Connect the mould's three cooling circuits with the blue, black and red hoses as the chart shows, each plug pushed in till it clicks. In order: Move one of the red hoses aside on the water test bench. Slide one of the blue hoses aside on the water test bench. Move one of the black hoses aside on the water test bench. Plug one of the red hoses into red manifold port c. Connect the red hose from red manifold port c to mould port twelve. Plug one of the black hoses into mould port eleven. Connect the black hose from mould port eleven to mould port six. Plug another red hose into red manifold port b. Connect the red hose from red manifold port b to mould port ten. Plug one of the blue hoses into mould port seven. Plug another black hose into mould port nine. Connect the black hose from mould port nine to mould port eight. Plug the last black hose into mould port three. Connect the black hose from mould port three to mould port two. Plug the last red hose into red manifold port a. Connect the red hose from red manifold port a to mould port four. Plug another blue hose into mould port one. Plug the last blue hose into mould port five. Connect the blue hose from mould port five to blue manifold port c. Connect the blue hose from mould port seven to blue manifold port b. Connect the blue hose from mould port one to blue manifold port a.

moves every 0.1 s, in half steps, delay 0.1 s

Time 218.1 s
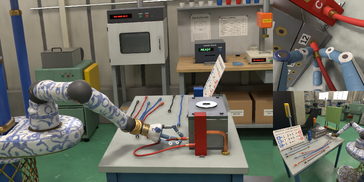C515 R538665633594532493468595502008t500480644i509503644m494500644e437592592

R507498499t500517491i480484484m518490487
R511498498t500518490i480484483m518490486
R514498498
R514500498
R516498496
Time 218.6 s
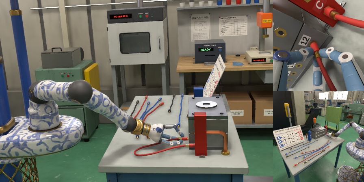C515 R540665633594532493468595503007t500481643i509504644m494501644e438592593

R519498497
R521498497
R524498497t500514493i477487483m522490482
R526498495
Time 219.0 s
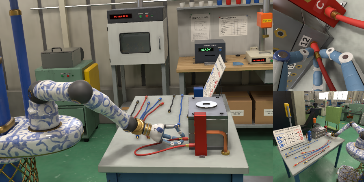C515 R541665633594533493468595503007t500481643i508505643m494501643e438592593

hold
hold
R516500496
Rt500511495i483489488m517491488
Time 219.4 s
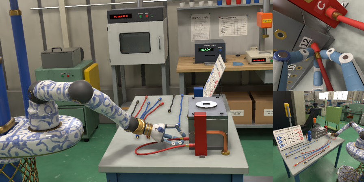C515 R541665633594532493468595502005t500482643i503507642m495502642e439592593

R507500496t500503499i498495498m505497498
R497500494t500499501i505500502m498501502
R497500494t500498500i506500501m498502501
Ri504499501
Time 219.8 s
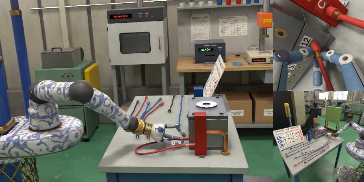C515 R541665633594532493468595502008t500480644i506508643m494501643e438592593

Ri502498500
R500496497m500501500
R492480500t500501500i501498500
R483460502499500501500t500499500i504499500m498502500
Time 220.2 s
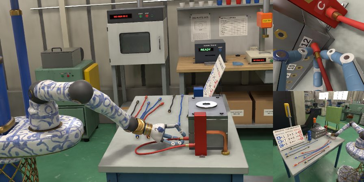C515 R541664633594532493468595502012t500479643i509509644m491504644e438591593

R476444506491496502500t500489502i515504501m487508501
R473440512483492508500t500486503i518504499m480513501
R480458510470486514500i516507502m483511503
R488476508458480519500t500495502i508505501
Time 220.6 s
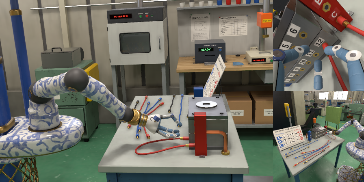C515 R536653635593537494463592488044t500467646i526514645m475514645e435575596

R491482505454478524500t500500501m497502501
R494482505454478524500t500502500
R494484505454478524500t500502500
R496484504457476524500
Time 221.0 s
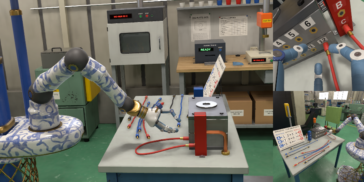C515 R534650636587550494454574451048t500468646i528516646m472516646e435558609

R496482504457472524500
R493482504458470525500
R493484504459470524500
R494484505459470524500
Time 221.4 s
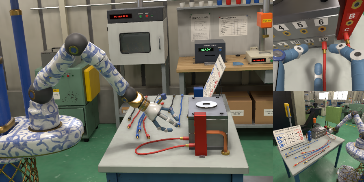C515 R532647637578562495459545421048t500468646i528516646m472516646e433546624

R494484505461468522500
R494482505464466523500
R493484504464464523500
R493482504464462523500
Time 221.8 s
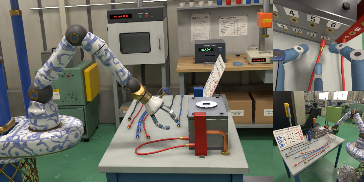C515 R531644639568573495478514404048t500468646i528516646m472516646e432539641

R494484503466462523500
R496484504466462523500
R494486505467460520500
R494484505468460518500
